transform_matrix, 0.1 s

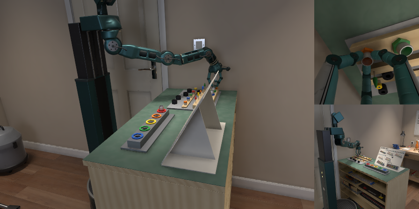R 631 367 927, 0 0 -100, -70 -72 0, 18, tips 0 -16 152, 16 9 152, -15 9 152. Base. Camera 905 -1141 1332, -41 85 -33, 91 42 -7
matrix: 0.717 -0.697 0.004 0.631 -0.697 -0.717 0.003 0.367 0.001 -0.005 -1.000 0.927; gripper: 0.018; thumb: 0.000 -0.016 0.152; index: 0.016 0.009 0.152; middle: -0.015 0.009 0.152
base: 0.000 0.000 0.000

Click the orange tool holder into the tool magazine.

matrix: 0.717 -0.697 0.005 0.631 -0.697 -0.717 0.003 0.367 0.001 -0.006 -1.000 0.933; gripper: 0.003; thumb: 0.000 0.003 0.141; index: -0.008 -0.004 0.136; middle: 0.010 -0.006 0.135
